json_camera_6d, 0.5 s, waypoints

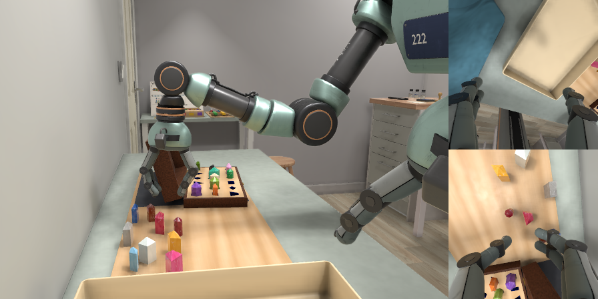R -120 84 785, -5 98 19, -100 -6 5, 37, tips 0 -28 146, 12 27 147, -12 26 147. L 161 101 282, -4 89 46, -64 -38 67, 126, tips 0 75 145, 12 -74 147, -12 -74 147. Base. Camera 348, 0 -98 -21
{"right": {"position": [-0.120, 0.084, 0.785], "rotation": [-0.062, 0.191, -0.980, -0.997, -0.062, 0.051], "gripper": 0.037, "thumb": [0.000, -0.028, 0.146], "index": [0.012, 0.027, 0.147], "middle": [-0.012, 0.026, 0.147]}, "left": {"position": [0.161, 0.101, 0.282], "rotation": [-0.771, 0.261, -0.582, -0.636, -0.377, 0.674], "gripper": 0.126, "thumb": [0.000, 0.075, 0.145], "index": [0.012, -0.074, 0.147], "middle": [-0.012, -0.074, 0.147]}, "base": [0.000, 0.000, 0.000]}

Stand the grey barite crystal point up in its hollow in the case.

{"right": {"position": [-0.187, 0.115, 0.717], "rotation": [0.063, 0.211, -0.975, -0.998, 0.012, -0.062], "gripper": 0.038, "thumb": [0.000, -0.027, 0.145], "index": [0.012, 0.027, 0.147], "middle": [-0.012, 0.026, 0.146]}, "left": {"position": [0.161, 0.102, 0.282], "rotation": [-0.770, 0.261, -0.582, -0.636, -0.376, 0.674], "gripper": 0.126, "thumb": [0.000, 0.075, 0.145], "index": [0.012, -0.074, 0.147], "middle": [-0.012, -0.074, 0.147]}, "base": [0.000, 0.000, 0.000]}
